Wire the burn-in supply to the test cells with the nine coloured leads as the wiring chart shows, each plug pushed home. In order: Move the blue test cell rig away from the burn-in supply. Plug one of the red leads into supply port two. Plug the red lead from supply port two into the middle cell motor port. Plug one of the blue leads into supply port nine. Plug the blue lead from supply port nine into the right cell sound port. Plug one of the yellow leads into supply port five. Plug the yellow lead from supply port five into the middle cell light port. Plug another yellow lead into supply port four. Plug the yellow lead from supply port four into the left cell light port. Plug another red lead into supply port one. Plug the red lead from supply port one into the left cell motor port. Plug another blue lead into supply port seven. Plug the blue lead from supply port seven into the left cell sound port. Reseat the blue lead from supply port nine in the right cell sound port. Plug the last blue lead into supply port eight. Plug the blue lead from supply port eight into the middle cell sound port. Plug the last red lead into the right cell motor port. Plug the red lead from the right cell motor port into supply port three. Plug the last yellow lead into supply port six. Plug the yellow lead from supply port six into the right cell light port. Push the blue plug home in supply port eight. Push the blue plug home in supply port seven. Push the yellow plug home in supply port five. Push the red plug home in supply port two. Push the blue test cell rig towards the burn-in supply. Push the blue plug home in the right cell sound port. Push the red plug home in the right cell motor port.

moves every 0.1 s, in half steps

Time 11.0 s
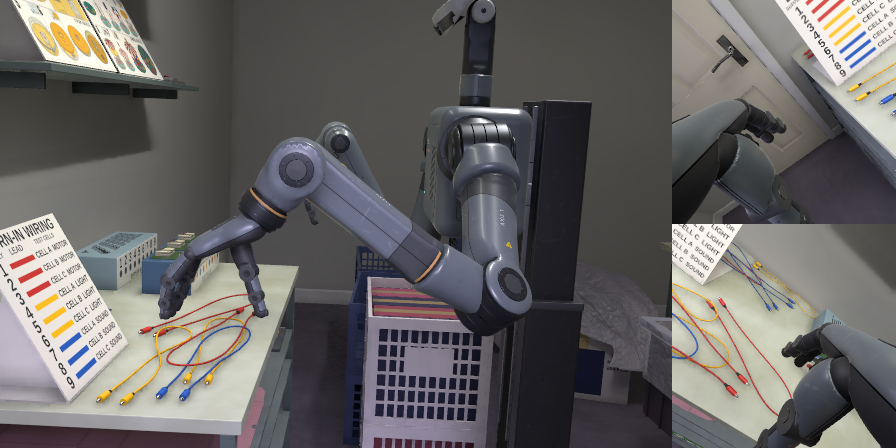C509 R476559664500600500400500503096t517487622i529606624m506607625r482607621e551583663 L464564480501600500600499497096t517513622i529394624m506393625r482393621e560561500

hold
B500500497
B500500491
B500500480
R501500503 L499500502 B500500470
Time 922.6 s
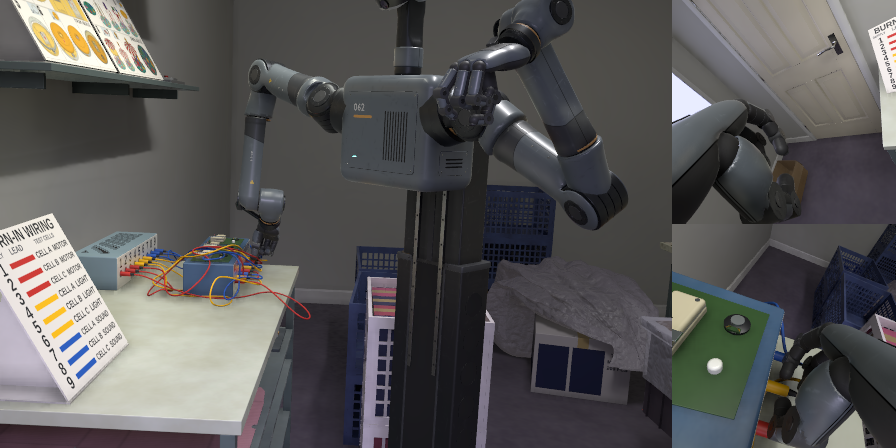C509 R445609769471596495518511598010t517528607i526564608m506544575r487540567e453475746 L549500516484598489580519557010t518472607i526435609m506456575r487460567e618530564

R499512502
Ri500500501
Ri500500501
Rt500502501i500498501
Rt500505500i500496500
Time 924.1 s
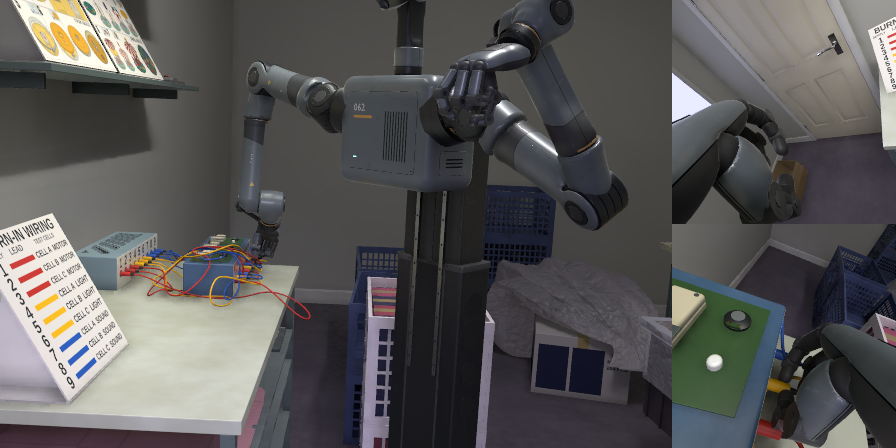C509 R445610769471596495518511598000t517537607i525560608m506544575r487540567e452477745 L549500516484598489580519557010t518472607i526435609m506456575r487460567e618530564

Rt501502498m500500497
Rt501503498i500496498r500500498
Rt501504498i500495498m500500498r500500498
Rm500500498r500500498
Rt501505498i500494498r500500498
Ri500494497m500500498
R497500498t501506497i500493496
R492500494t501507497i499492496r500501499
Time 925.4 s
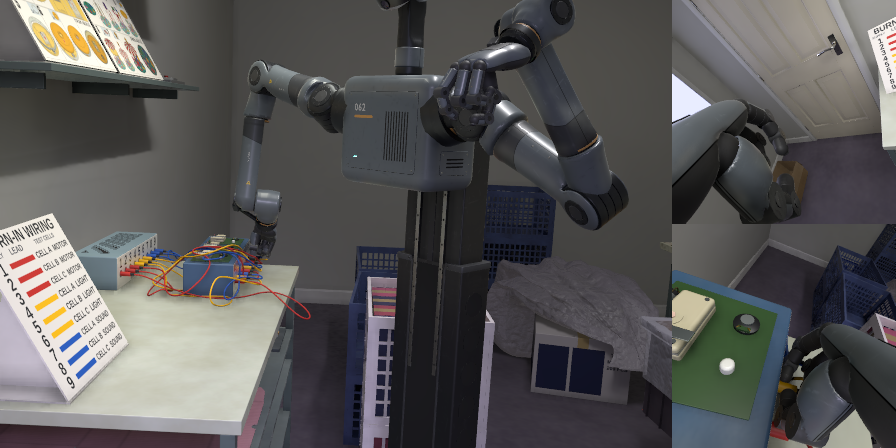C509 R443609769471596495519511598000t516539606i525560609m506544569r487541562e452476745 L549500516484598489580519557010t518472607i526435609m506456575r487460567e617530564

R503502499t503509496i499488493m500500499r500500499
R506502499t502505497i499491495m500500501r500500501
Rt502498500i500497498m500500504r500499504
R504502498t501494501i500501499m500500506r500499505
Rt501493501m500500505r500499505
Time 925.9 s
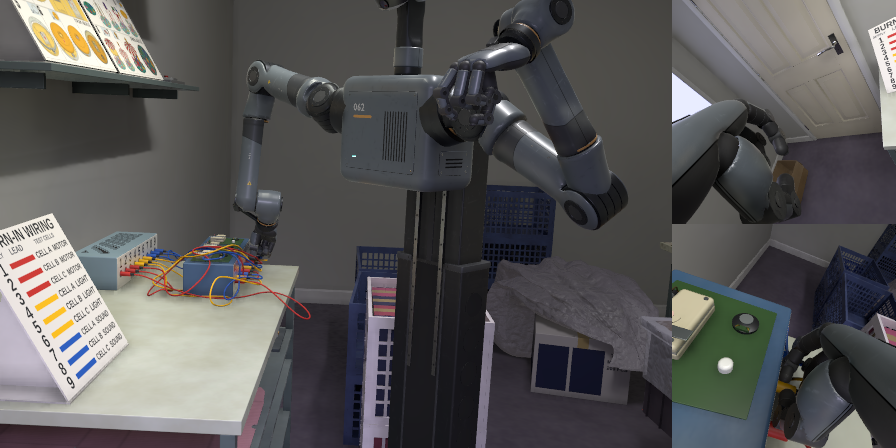C509 R444610769471596495518511598000t517536607i525560609m506544573r487540565e452476745 L549500516484598489580519557010t518472607i526435609m506456575r487460567e618530565

R501502498t500493502
R503500499t500494501i500501500r500500501 L497500498
R504486501t500495501
R509472501t500495500i500503500 L499500502
R530468501i500505500
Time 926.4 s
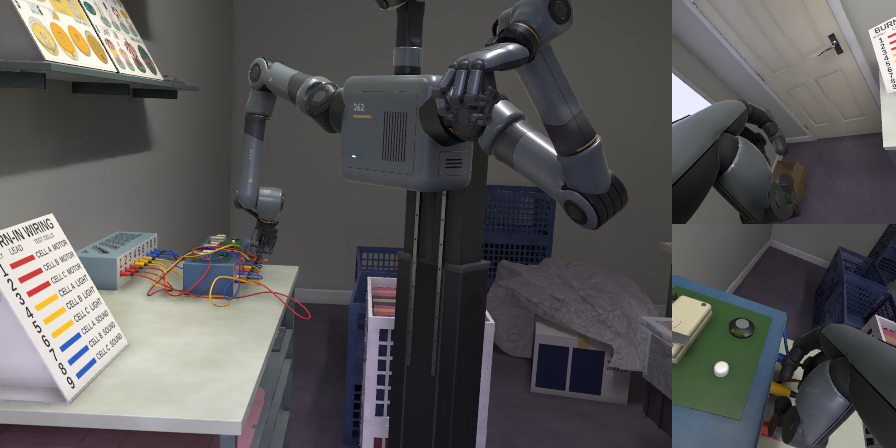C509 R444607769471596495518511598008t517529608i525562609m506544575r487540567e454473746 L549500516484598489580519557010t518472607i526435609m506456575r487460567e618530564

R552472502t500498500i500504500
R558476501i500502500
R549482499 L501500498
R527490499
R507498500
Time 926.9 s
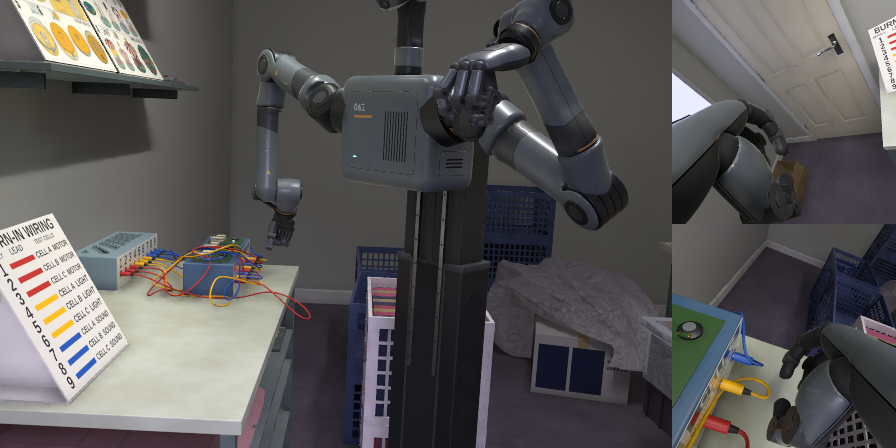C509 R457601769471596495518511598011t517527608i526565609m506544575r487540567e458468747 L549500516484598489580519557010t518472607i526435609m506456575r487460567e618530564

hold
hold
hold
R483504500
R464508502t500503499i500498499r500500499
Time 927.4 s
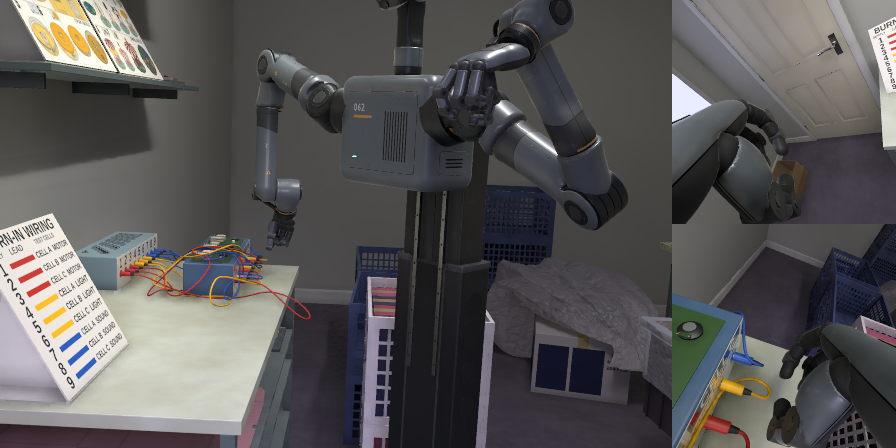C509 R455601769471596495518511598011t517527608i526565609m506544575r487540567e458468747 L549500516484598489580519557010t518472607i526435609m506456575r487460567e618530564

R456512501t500502500i500499500r500499500
R456514501t500503499i500498499r500500499
R466516501t501504499i500496499m500500497r500500498
R481516499t501505498i500495498r500500497
R491518499m500500497r500500497
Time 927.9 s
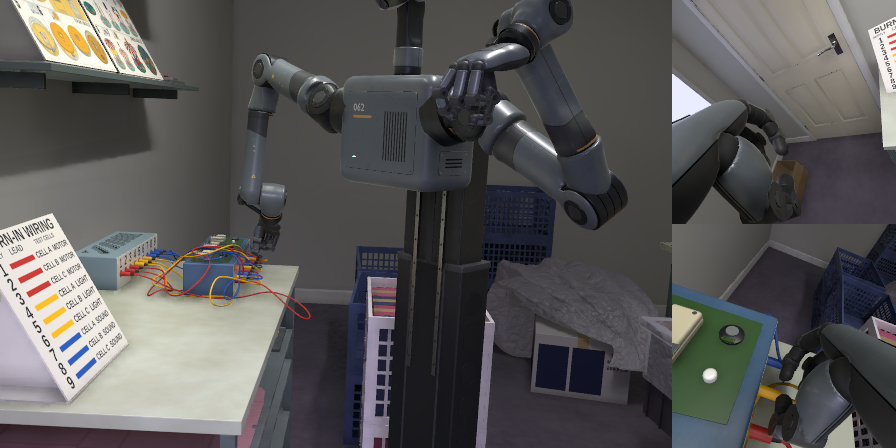C509 R446605769471596495518511598005t518532606i525561607m506544572r487540565e455472746 L549500516484598489580519557010t518472607i526435609m506456575r487460567e618530564

R496518499t499497501i500503502m500500502r500500502
R497518501m500500503
R499518502
R499512502
hold
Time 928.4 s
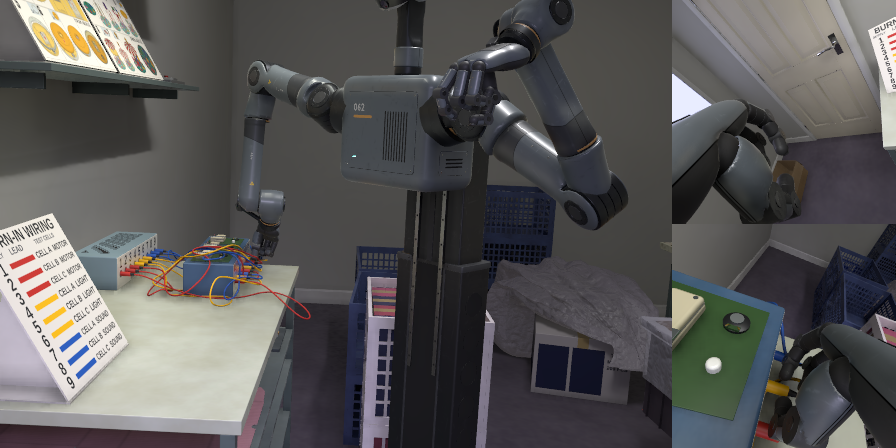C509 R445609769471596495518510598008t517529607i525563609m506544575r487540566e452476745 L549500516484598489580519557010t518472607i526435609m506456575r487460567e618530564

hold
Rt500502500i500498500
Rt500505500i500495500
hold
Ri500495500
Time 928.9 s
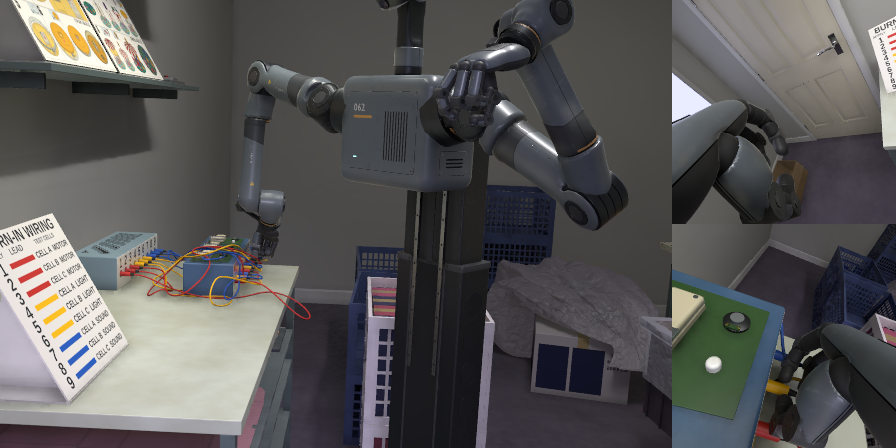C509 R445609769471596495518511598003t517532607i525559609m506544575r487540567e452476745 L549500516484598489580519557010t518472607i526435609m506456575r487460567e618530564

Rt500502500i500495500
Rt500502500i500499500
Rt500499500i500499500
Rt501503498i500495497m500500499r500500499
Ri500495498m500500498r500500498
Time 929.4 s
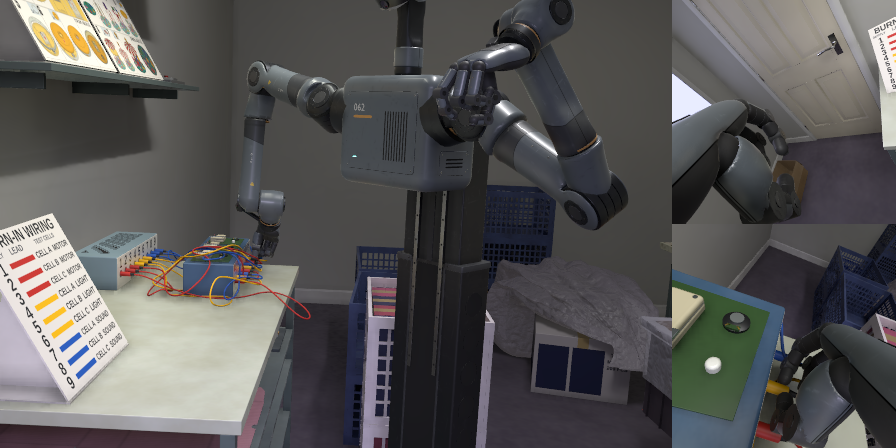C509 R445610770471596495518511598000t517534607i525557609m506544575r487540566e452476745 L549500516484598489580519557010t518472607i526435609m506456575r487460567e618530564

hold
Rt500503499i499495498m500500498r500500498
Rt500504498i499494497m500500498 L500500500
Rt500505498m500500498r500501498
R499500497t501506498i500493496
R498498496i499492496m500500498
R495498494t501507497r500500499
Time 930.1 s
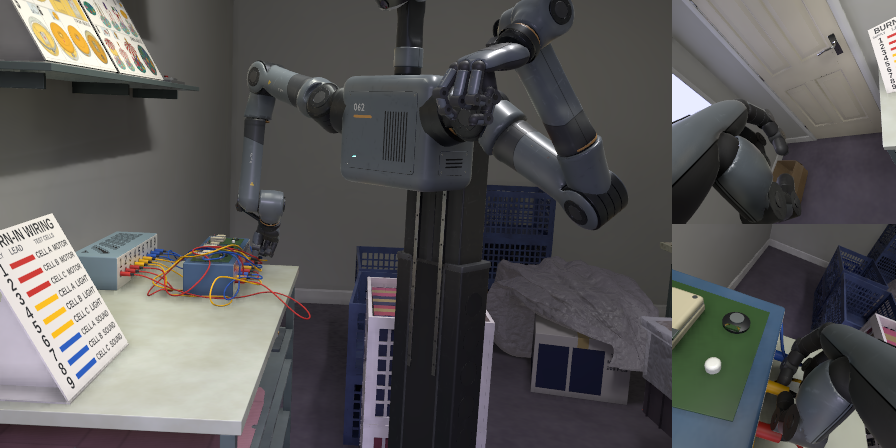C509 R445610770471596495518511598000t517535607i525557609m506544571r487541563e452476745 L549500516484598489580519557010t518472607i526435609m506456575r487460567e618530564

R493498493t501508497i499491495
R490498493t501508496i499490494r500500499
R490498493
Rt502509496i499488494m500500499r500500499
hold
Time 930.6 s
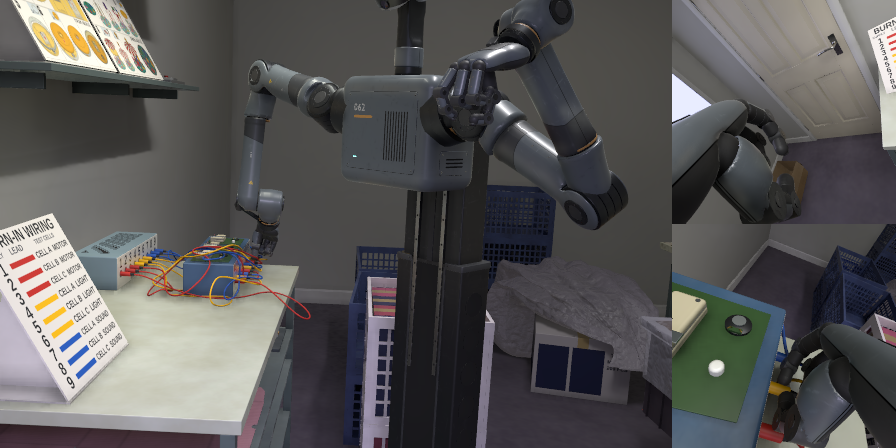C509 R445609770471596495519511598000t516536607i525557610m506544569r487541562e452476746 L549500516484598489580519557010t518472607i526435609m506456575r487460567e618530564

Rt503510495i499487493r500500499
Rt503511495i499486492m500500499
hold
Rt503512494i499484490m500500499r500501499
hold
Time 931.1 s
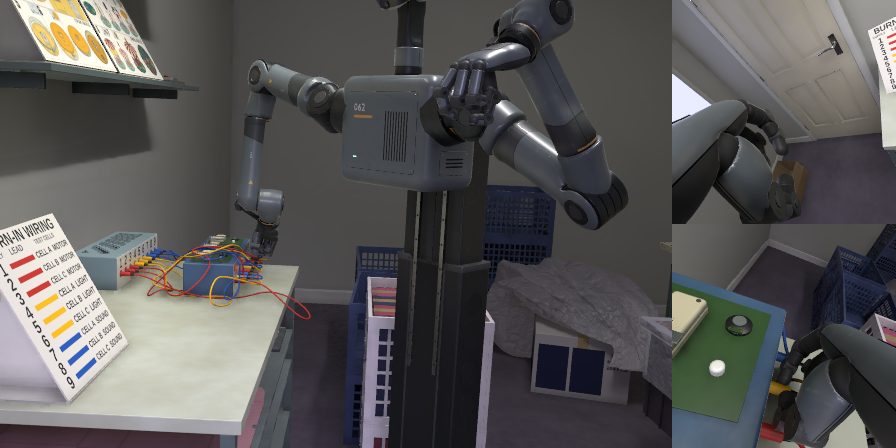C509 R445609769471596495519511598000t516537607i525557610m506544568r487541561e452476745 L549500516484598489580519557010t518472607i526435609m506456575r487460567e618530564

Rt504513493i499483489m500500499
R493500493
R484500491t504514492i499482488m500500499r500500499
R481500489
R482500490t504515491i498481487m500500499
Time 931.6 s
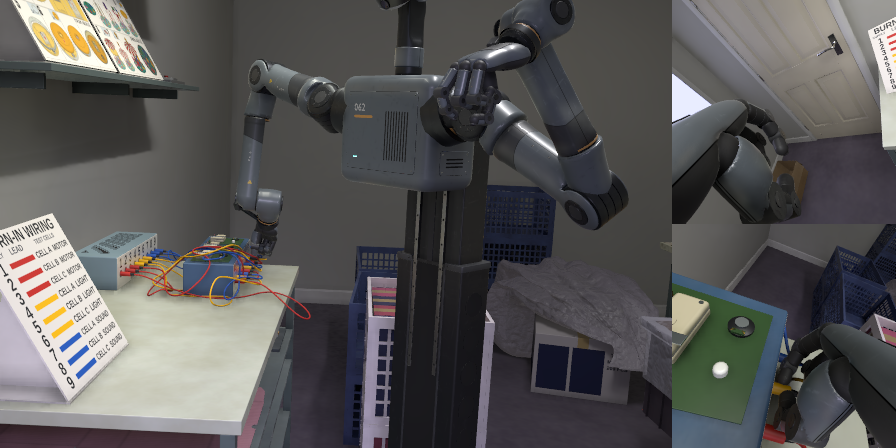C509 R444609769471596495519510598000t515537607i525557611m506544567r487542559e452476745 L549500516484598489580519557010t518472607i526435609m506456575r487460567e618530564

hold
R484498491t505516491i499480486m500500499r500500499
R483498489
R485498490499498502500t505517490i498478485m500500499
R484500491
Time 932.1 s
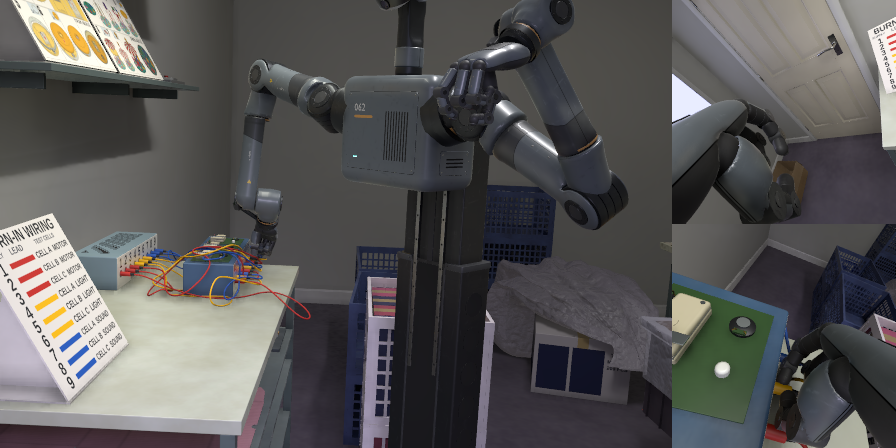C509 R444609769471596495519511598000t515538607i525558611m506544566r487542558e453475746 L549500516484598489580519557010t518472607i526435609m506456575r487460567e618530564

R482502490t506518489i498477483m500501499r500501499 L498502496
R483506493
Rt507519489i498475482m500501499r500501499 L495502497
hold
R484502491
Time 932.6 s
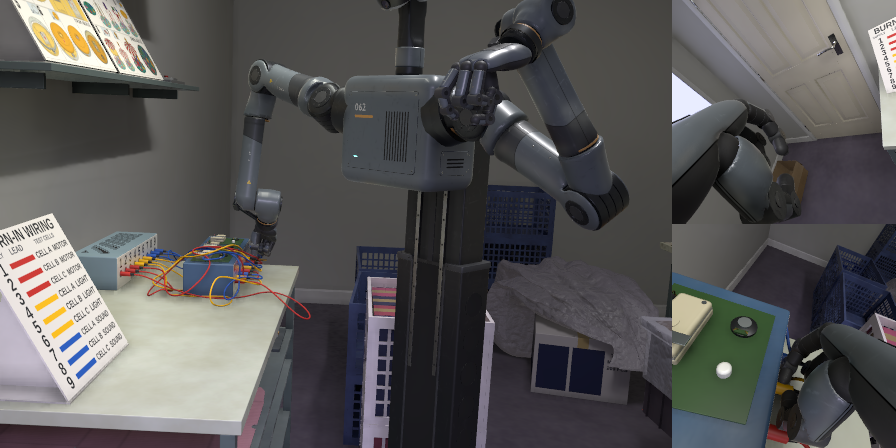C509 R443609769471596495519511598000t514539607i525558612m506545564r486543557e452476745 L550500516484598489580519557010t518472607i526435609m506456575r487460567e618530564

R486500493
R493500495
R499502497t507518489i498477483
R501502498t506511493i499483488m500499503r500499502
R499502497t504500498i500495494m500500506r500499505
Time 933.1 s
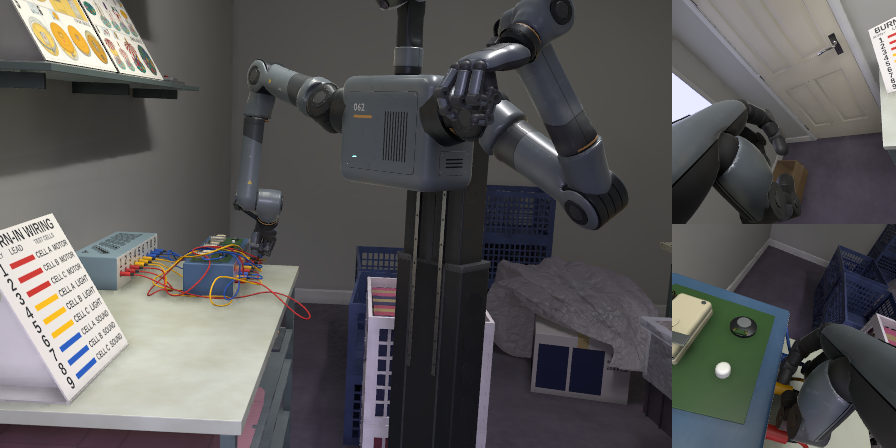C509 R444609769471595495519511598000t514538607i525558612m506545566r486543558e452476745 L549500516484598489580519557010t518472607i526435609m506456575r487460567e618530565

R499502497t503494500i500503497m500498509r500497508 L498500499
Rt503493500m500499508r500498507
Rt502493501i500503498r500499505
Rt501497501i500502499
R502500501
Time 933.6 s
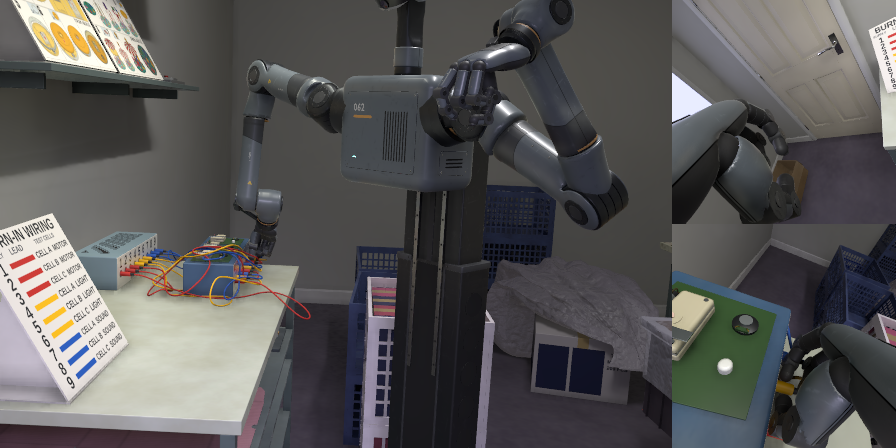C509 R443609769471595494518511598005t518531607i525562608m506544575r487540566e452476745 L549500516484598489580519557010t518472607i526435609m506456575r487460567e618530564

R502494504t500497500i501505500 L499500502
R505480503i500504501
R512468501
R534468499 L503500499
R553472500e527474506
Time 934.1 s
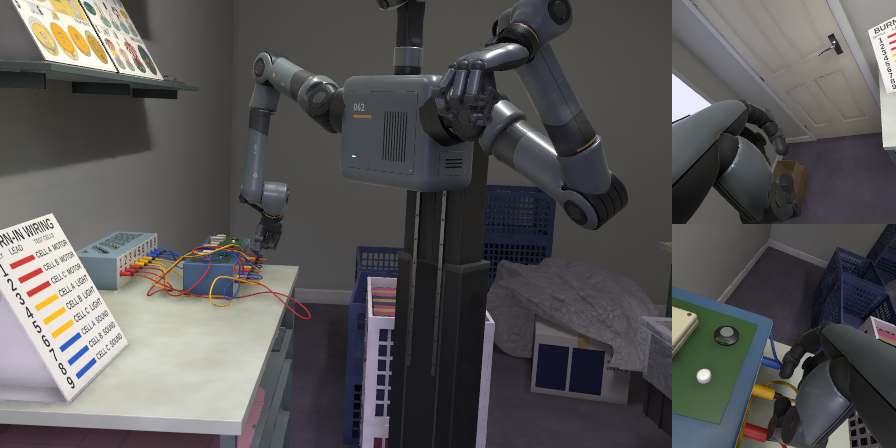C509 R449603769471596495518511598010t518528607i526565609m506544575r487541567e456470746 L549500516484598489580519557010t518472607i526435609m506456575r487460567e618530564

R558478501 L503500499
R546484500
R524492500
hold
hold
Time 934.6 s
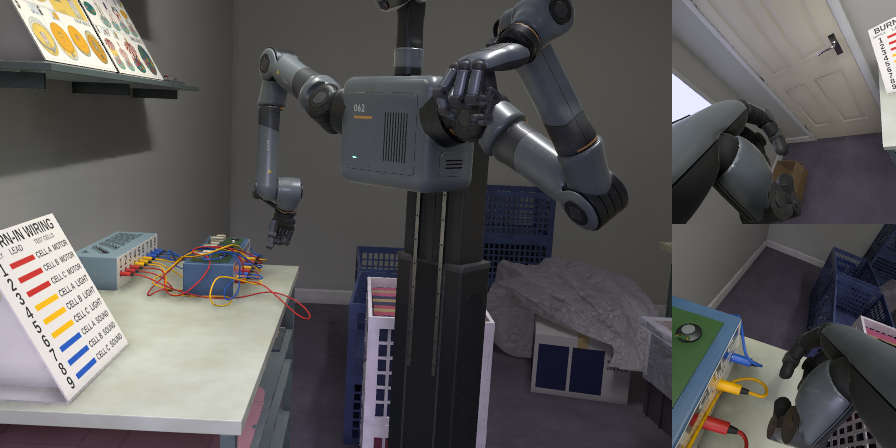C509 R457600769471595494518511598010t518528607i526565609m506544575r487541567e460467747 L549500516484598489580519557010t518472607i526435609m506456575r487460567e618530564

hold
R501470503503510499500
R498436503504520501500
R482410505506526502500
R459402503506528502500
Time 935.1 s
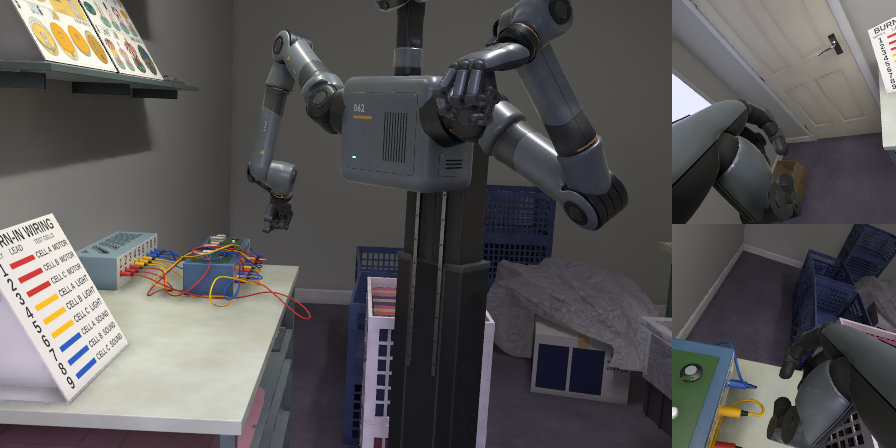C509 R454585770470595503533507594010t518528607i526566609m506544575r487541567e469456746 L549500516484598489580519557010t518472607i526435609m506456575r487460567e618530564

R422424505504520501500
R385454509500510500500e511488495
R370474510e493512507
R367482511e479524510
R371490511500498500500
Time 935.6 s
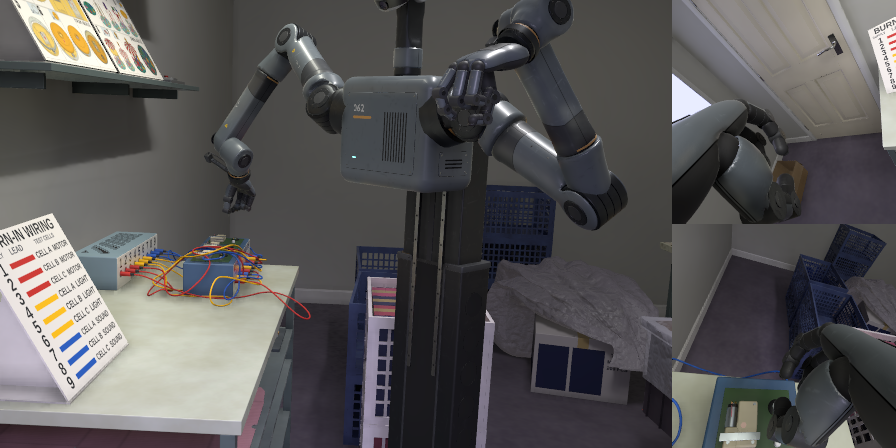C509 R422575773470595506539507592010t518528607i526566609m506544575r487541567e471452744 L549500516484598489580519557010t518472607i526435609m506456575r487460567e618530564

R372500510500494500500
R374516511502492501500
R376532512501490503500
R387550513499488502500
R404562512497486501500
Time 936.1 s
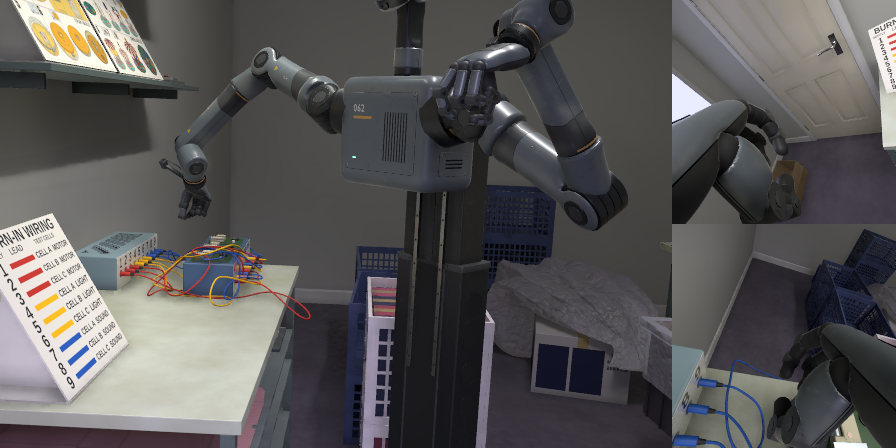C509 R389583776470596503531507595010t518528607i526566609m506544575r487541567e455469745 L549500516484598489580519557010t518472607i526435609m506456575r487460567e618530564

R436574509497486501500
R465580505497486501500
R486574503494486501500
R496560502494488501500
R501534503
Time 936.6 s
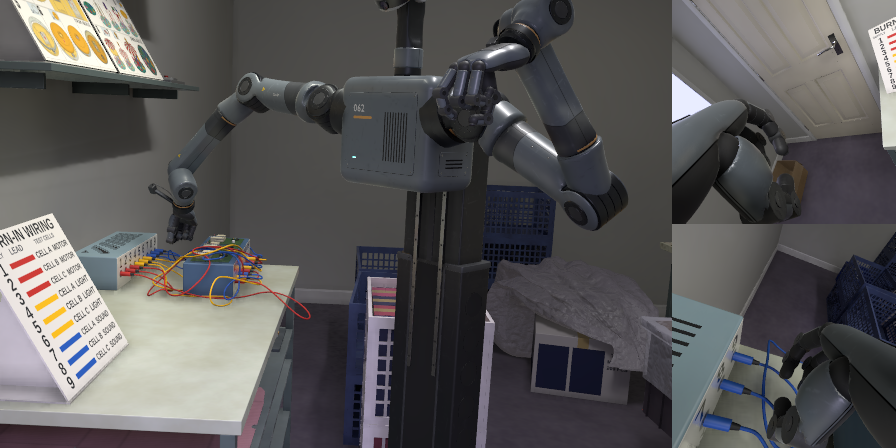C509 R381602776471596495520511597010t518528607i526566609m506544575r487541567e446486742 L549500516484598489580519557010t518472607i526435609m506456575r487460567e618530564

R502512501
hold
hold
R483504500t500501500i500497500
R462510503t500502500i500498499
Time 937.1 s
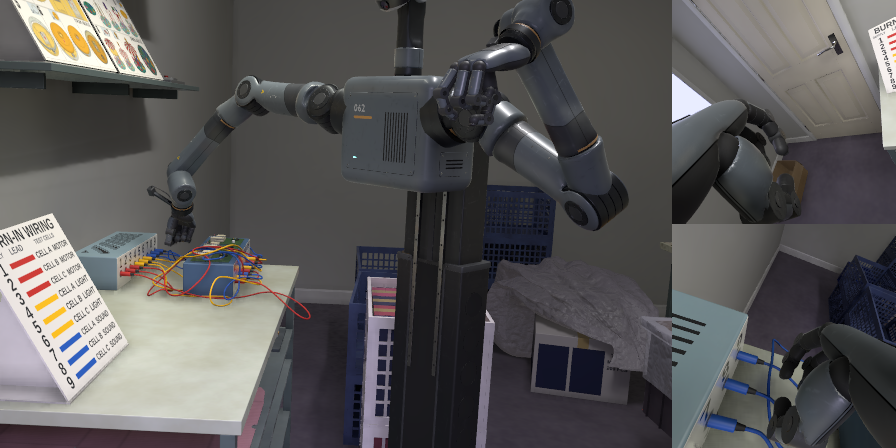C509 R379603776471595495520511597009t518528607i526564609m506544575r487541567e445488741 L549500516484598489580519557010t518472607i526435609m506456575r487460567e618530564

R454518503i500498500
R457520502502502501500t500503499i500498499
R473522501t499500500i500500501
R490520500t500501499i500498499
R498520499500500500500t500499501i500500501
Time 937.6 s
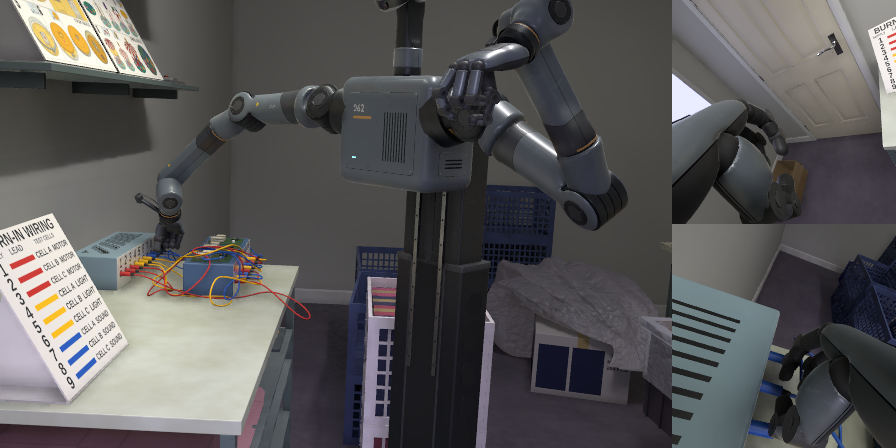C509 R371608777471595496521511597006t517531607i525562608m506544575r487541567e441499738 L549500516484598489580519557010t518472607i526435609m506456575r487460567e618530564

R500518500t500499501
R500512500
Ri500501500
hold
Rt500502500i500497500
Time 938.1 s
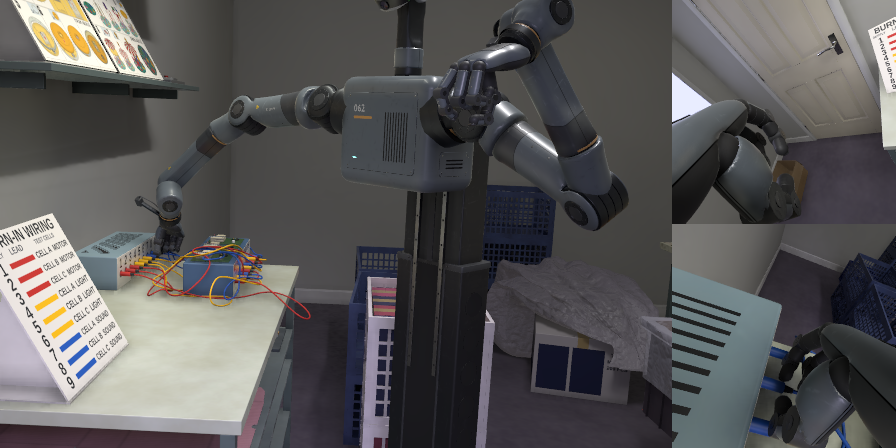C509 R371610777471595496521511597007t518530607i525562609m506544575r487541567e441501737 L549500516484598489580519557010t518472607i526435609m506456575r487460567e618530564

Rt500505500i500495500
hold
Ri500500499
Rt500503500i500501500
Rt500503500
Rt500503500
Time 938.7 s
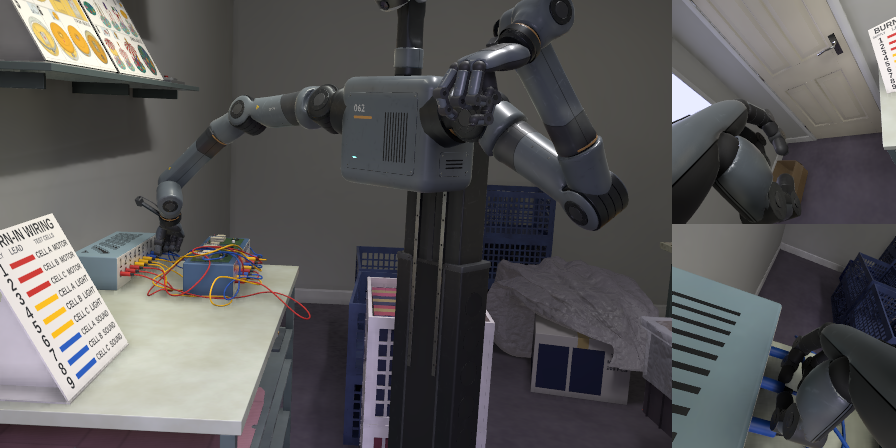C509 R371610777471595495521511597000t517535608i525560609m506544575r487541567e441501737 L549500516484598489580519557010t518472607i526435609m506456575r487460567e618530564

Rt500504500
Rt501503498i500495498m500500499r500500499
Rt501507495i499490495m500500497r500500497
Rt502511493i499487492
Ri499489493m500500497r500500497
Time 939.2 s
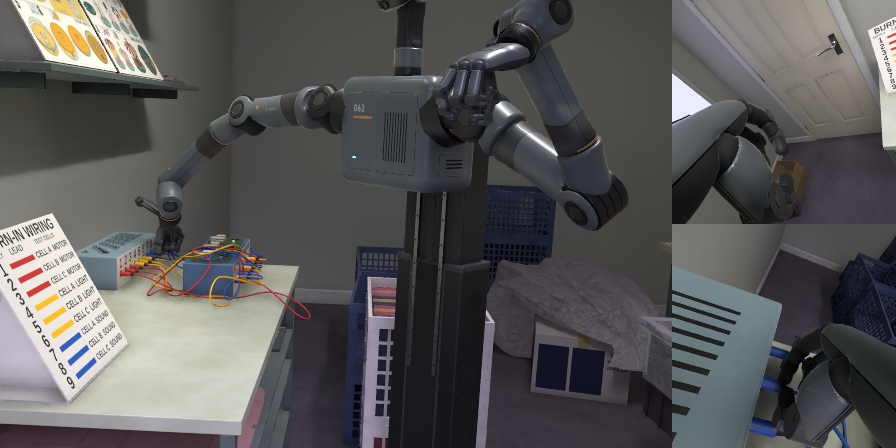C509 R371611777471595496521511597000t517537607i525557608m506544572r487541564e441502737 L549500516484598489580519557010t518472607i526435609m506456575r487460567e618530564

R498500499t503512494i499488493m500500497r500500497
Rt503512494m500500497
Rm500500497r500500497
Rm500500497r500500497
hold
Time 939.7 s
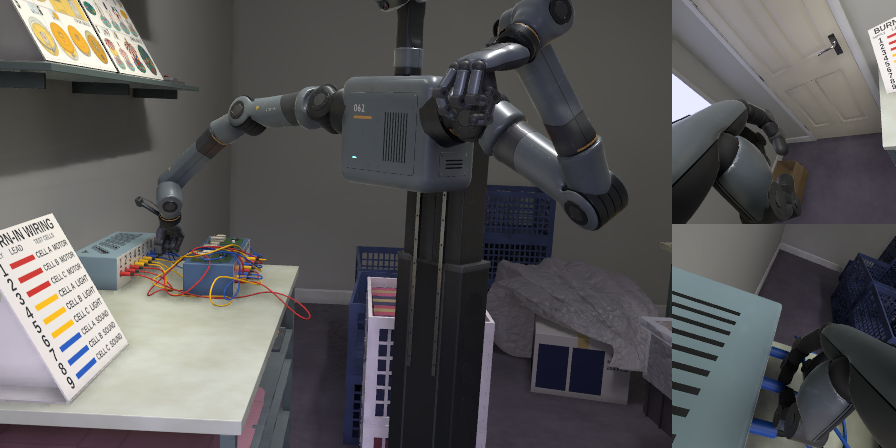C509 R371611777471595496521511597000t516538607i525557608m506544568r487541560e441502737 L549500516484598489580519557010t518472607i526435609m506456575r487460567e618530564

R498500499t503512494m500500497r500501497
R494500498
R491500496
R489498495m500501498r500501499
R486498495
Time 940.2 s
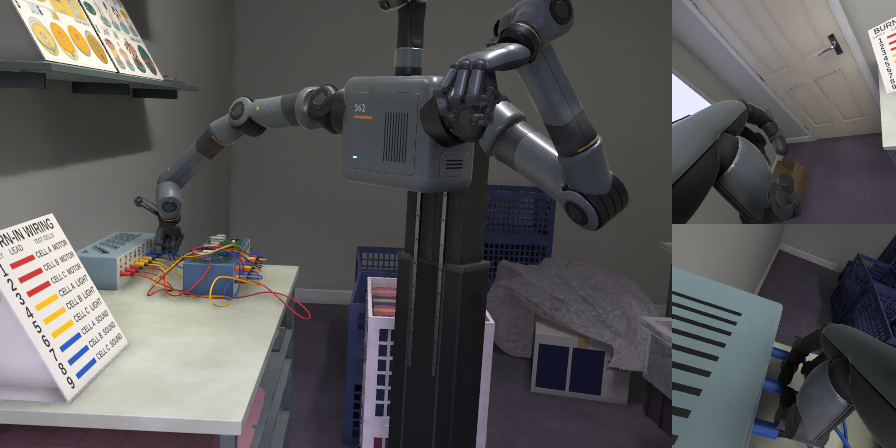C509 R371610777471596496521511597000t515539607i525557608m506544565r487542557e441502737 L549500516484598489580519557010t518472607i526435609m506456575r487460567e618530564

hold
R491500496
R492500494 L498500499
Rt504510495i499488494
Rt503504498i499494497m500499504r500499504
Rt502496500i500501500m500499509r500497507
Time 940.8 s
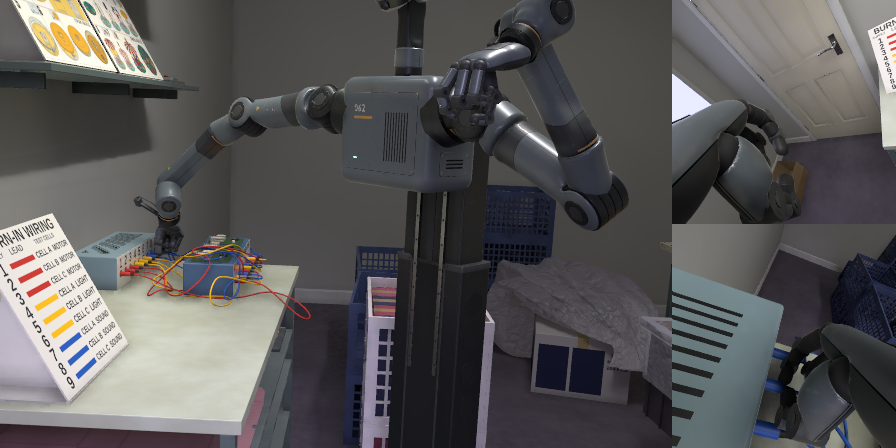C509 R371610777471596496521511597000t515539607i525558608m506544566r487542558e441503737 L550500516484598489580519557010t518472607i526435609m506456575r487460567e618530564

Rt502492501i500504500m500501508r500499506
Rt502492501m500500506r500500506
R498504496t502492501i500503500m500500504r500500504
hold
Rt501496501 L498500499
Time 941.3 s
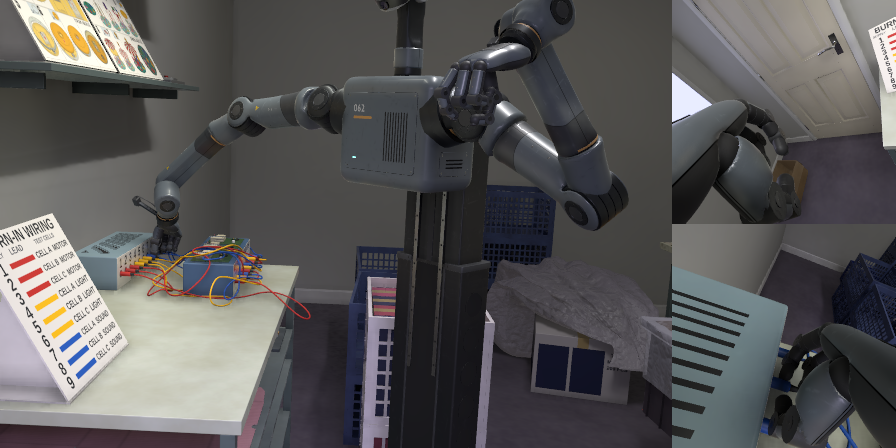C509 R369610776470595496521511597007t518530607i525563609m506544575r487540566e441502736 L550500516484598489580519557010t518472607i526435609m506456575r487460567e618530564

R500498500i500500501 L497500501
R502488501
R504478501t499495501i500503501
R509472501t499498500i500503500
R523472501t499500499i500502499 L501500498
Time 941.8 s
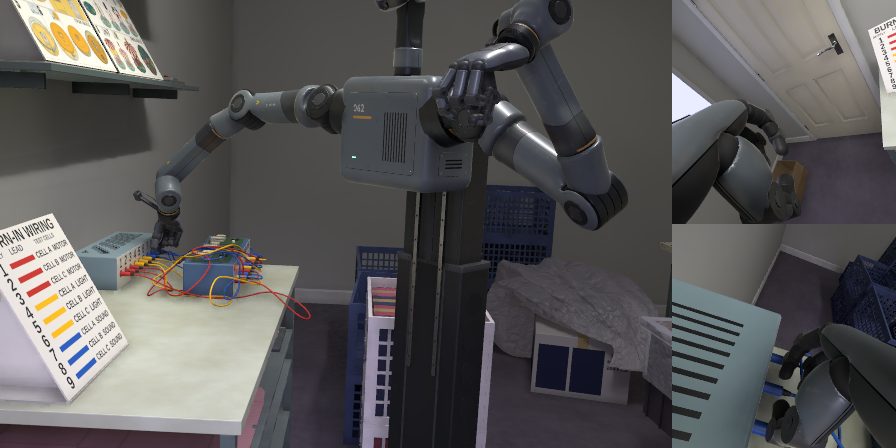C509 R371605776470595496521511597012t518526608i526565610m506544575r487540566e441498738 L549500516484598489580519557010t518472607i526435609m506456575r487460567e618530564

R542476502
R549480502t500501500
R545486502
R532490500 L502500501
R516496499
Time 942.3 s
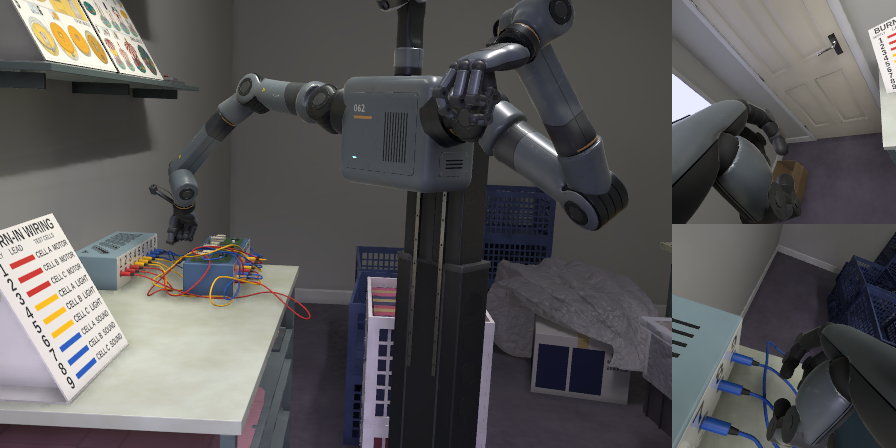C509 R382601777470595496521511597011t517527608i526565609m506544575r487540566e445486742 L549500516484598489580519557010t518472607i526435609m506456575r487460567e618530564

hold
hold
hold
hold
R485504487497504501500t500502499i500499500
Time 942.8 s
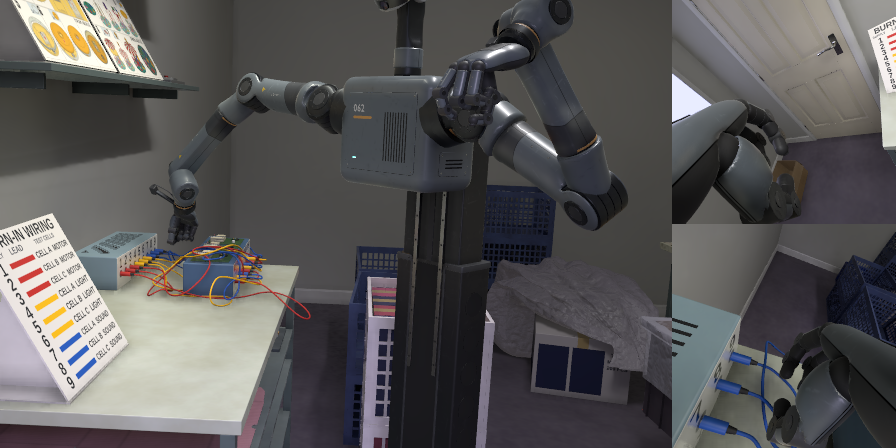C509 R382601777471595496522511597011t517527608i526565609m506544575r487540566e446486742 L549500516484598489580519557010t518472607i526435609m506456575r487460567e618530564

R469508474496506499500t500503499i500497499m500500499
R460510466494508498500t500501500i500498500m500500501
R460512466493508500500t500502499i500498499m500500499e479526478
R465516469493508500500t501507498i500494498m500500498r500500498e480528479
R471518475494506501500t500499500i500500501m500501500r500500501
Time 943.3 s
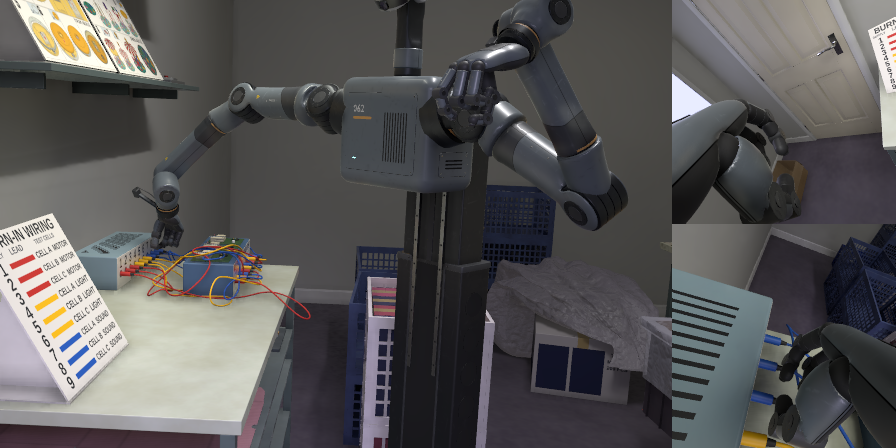C509 R372605768471595492529517594003t518532606i525560607m506544573r487540566e441493738 L549500516484598489580519557010t518472607i526435609m506456575r487460567e618531564

R488520489t500503499i499496499m500500499r500500499
R495520497t499498502i500503502m500500502r500500501
R497520501
R498520499m500500501r500500501
R500510500t500499500
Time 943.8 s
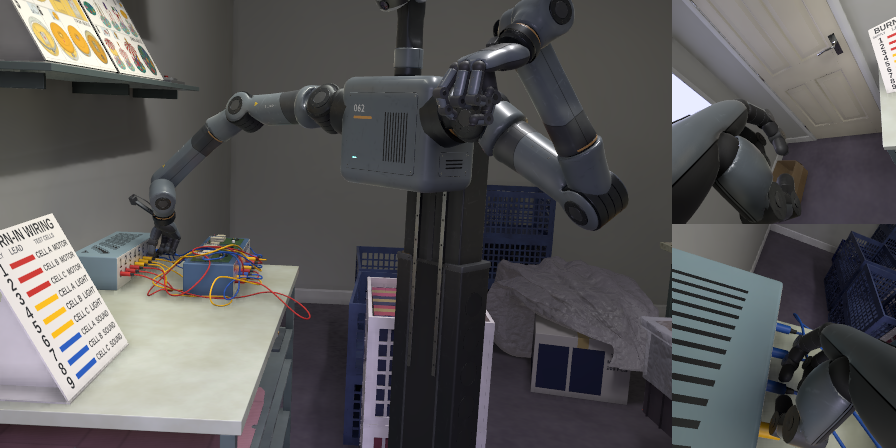C509 R370610767470595492529517594005t517531608i525561609m506544575r487540566e440499735 L549500516484598489580519557010t518472607i526435609m506456575r487460567e618530564

hold
hold
Rt500505500i500496500
hold
R499502502i500495500
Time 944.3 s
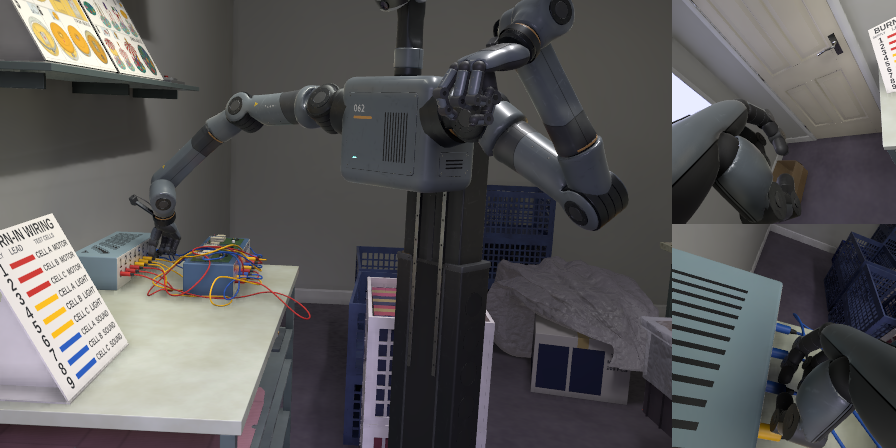C509 R370610767470595492529517594000t517535608i525558609m506544575r487540567e439500735 L549500516484598489580519557010t518472607i526435609m506456575r487460567e618530564

Rt500503500i500495500
Rt500500499i500498499
Rt501505497i499494496m500500498r500500498
Rt501508495i499492494m500500497r500500497
Rt501505498i500495497
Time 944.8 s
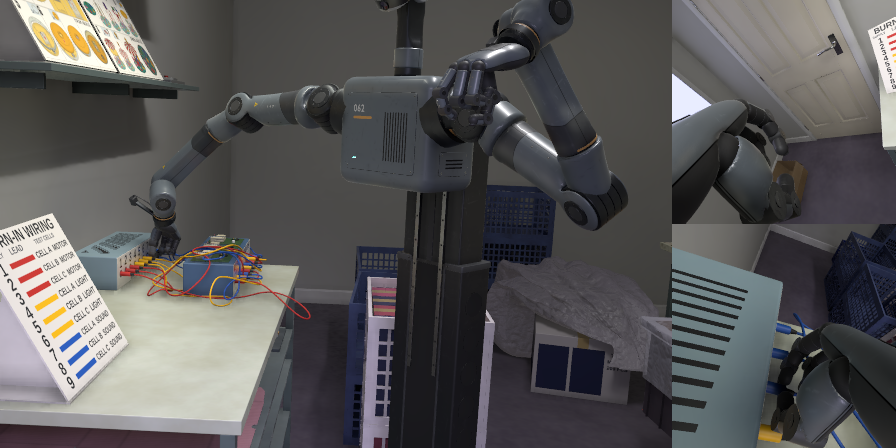C509 R370610767470595492529517594000t517535607i525557609m506544573r487540565e440500735 L549500516484598489580519557010t518472607i526435609m506456575r487460567e618530564

Rt501506498i499494497m500500497r500500497
Rm500500497r500500497
Rm500500497
Rm500500497r500500497
hold
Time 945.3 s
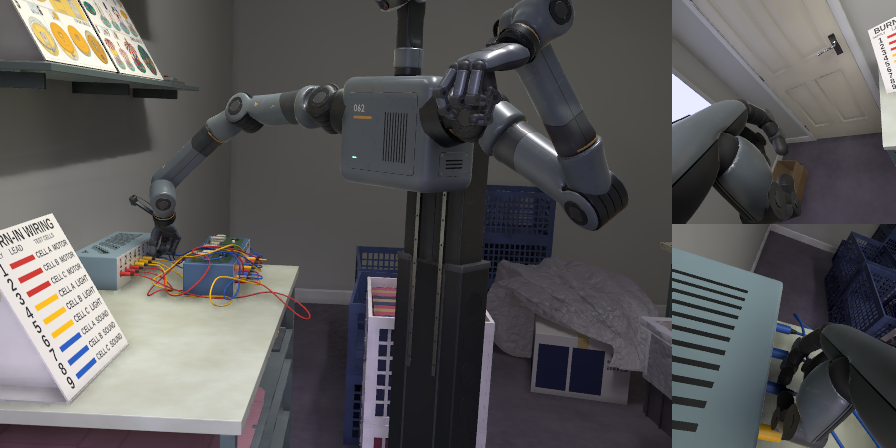C509 R370610767470595492529517594000t517535607i525557609m506544568r487540561e440500735 L549500516484598489580519557010t518472607i526435609m506456575r487460567e618530564

Rm500500497r500500497
hold
R499502497m500500497r500501498
hold
hold
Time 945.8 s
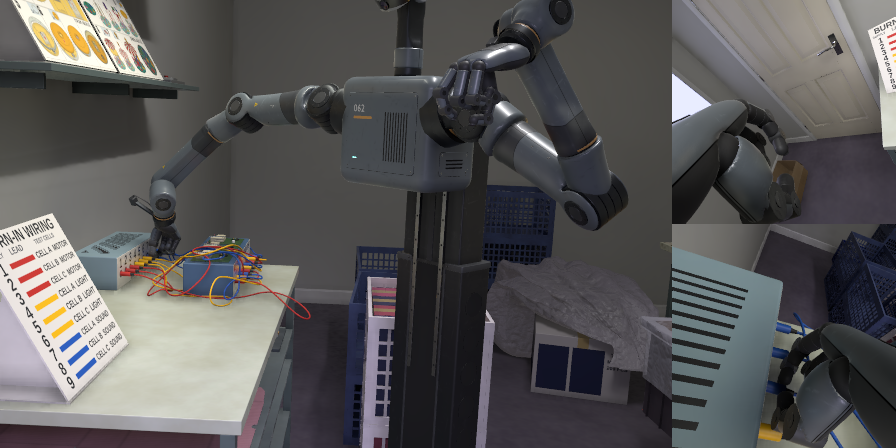C509 R370610767470595492529517594000t517535607i525557609m506544565r487541558e439500735 L549500516484598489580519557010t518472607i526435609m506456575r487460567e618530564

R494500498t501507497i499492496m500501498r500501499
R492500497t501509496i499490495
R489500498t502510495i499489493r500501499
R488500497t503511494i499488492r500501499
R488500497t504512494i499487491
